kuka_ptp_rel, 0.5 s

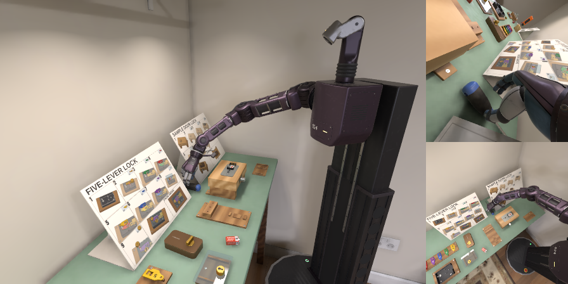R joints 65 43 -94 56 117 -29 -68, 603 -268 52, 20 -14 -97, 58 82 0, 42, tips 13 12 104, 20 66 105, 6 67 105, -8 34 55, -18 32 50. Torso joints 765. Base. Camera 728 751 652, -22 -90 -37, -97 24 -2

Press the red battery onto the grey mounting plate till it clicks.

PTP_REL {A1 12.13, A2 0.24, A3 -12.80, A4 19.14, A5 -13.00, A6 2.75, A7 24.89}
GRIP(40.0)
SET_thumb({thumb_x 0.0, thumb_y 1.0, thumb_z 0.0})
SET_index({index_x 0.1, index_y 0.1, index_z 0.5})
SET_middle({middle_x 0.0, middle_y -1.7, middle_z 0.0})
SET_ring({ring_x -1.0, ring_y 0.1, ring_z 0.0})
SET_little({little_x -0.2, little_y 0.0, little_z 0.9})
